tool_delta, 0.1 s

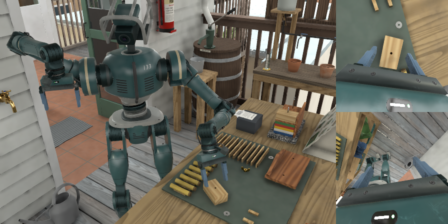R -422 520 1040, 0 100 0, -98 0 -18, 110. L 173 833 947, 16 90 -39, -92 -1 -39, 80. Base. Camera 920, -1 47 88, 100 3 0

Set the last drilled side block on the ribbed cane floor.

R500500500 L487501522500500500500 B500500500
